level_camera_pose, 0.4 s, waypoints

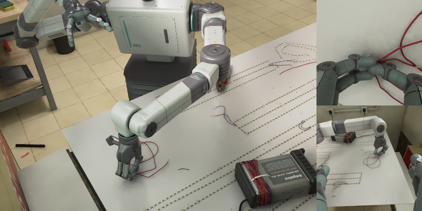R -285 546 1095, 48 37 -79, -86 0 -52, 126, tips 0 -75 146, 12 74 147, -12 74 147. L -154 862 709, -7 99 -13, 52 14 84, 0, tips 0 6 130, 12 2 130, -12 0 130. Camera 875, -5 63 78, 100 7 0
R429636524548537421414500448126t500500500i500500500m500500500 L462716427493599487552514584000t500500500i500500500m500500500

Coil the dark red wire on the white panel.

R429637524548537421414500448126 L462715427493599487552514584041t500524500i500466501m500470501
